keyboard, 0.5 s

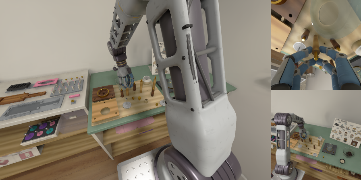R -47 402 479, 21 97 -13, 53 0 85, 14, tips 18 -15 146, 18 16 146, -18 6 143, -18 -6 143. Head -18 43. Camera 1313, 0 68 74, 100 0 0

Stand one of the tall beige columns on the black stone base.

> d1 r37 x14 thumb 0 5 -3 index 0 -7 -5 middle 0 -7 -4 ring 0 7 -4
